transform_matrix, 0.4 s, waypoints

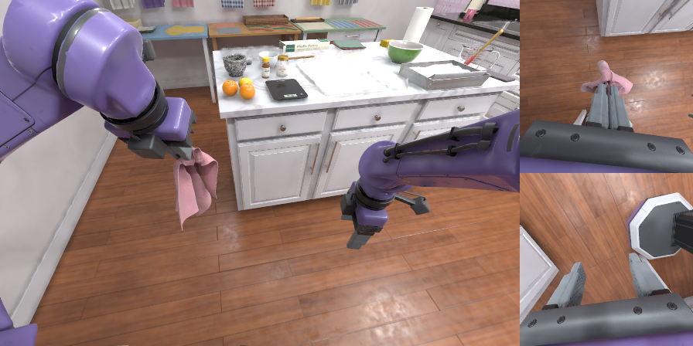R 417 -188 928, 0 1 -100, -100 1 0, 66. L 414 170 1149, 47 0 -88, 0 -100 0, 5. Base. Head 5 45. Camera 131 7 1389, 70 6 -71, 9 -100 0
right matrix: -0.012 -1.000 0.001 0.417 -1.000 0.012 0.008 -0.188 -0.008 -0.001 -1.000 0.928; gripper: 0.066
left matrix: 0.882 0.000 0.471 0.414 -0.001 -1.000 0.002 0.170 0.471 -0.002 -0.882 1.149; gripper: 0.005
base: 0.000 0.000 0.000
head: 0.088 0.786

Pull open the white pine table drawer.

left matrix: 0.882 -0.001 0.472 0.413 -0.002 -1.000 0.002 0.170 0.472 -0.002 -0.882 1.150; gripper: 0.007
base: 0.011 0.000 -0.037
head: 0.089 0.786
